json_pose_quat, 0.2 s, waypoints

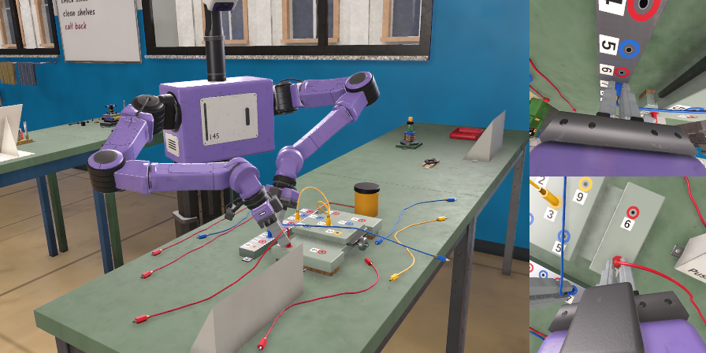R 501 -52 67, 26 43 -87, 86 -51 0, 12. L 381 -12 46, 20 -46 -86, 91 41 0, 12. Base. Camera 1517 -715 605, -82 49 -29, 52 85 -3
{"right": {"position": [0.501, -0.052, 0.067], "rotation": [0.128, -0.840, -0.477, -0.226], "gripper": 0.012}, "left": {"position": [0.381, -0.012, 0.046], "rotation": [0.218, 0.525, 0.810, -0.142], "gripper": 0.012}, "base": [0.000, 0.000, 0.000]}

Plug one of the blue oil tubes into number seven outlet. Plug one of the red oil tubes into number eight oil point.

{"right": {"position": [0.500, -0.053, 0.068], "rotation": [0.126, -0.840, -0.478, -0.223], "gripper": 0.027}, "left": {"position": [0.380, -0.012, 0.046], "rotation": [0.218, 0.525, 0.810, -0.143], "gripper": 0.027}}
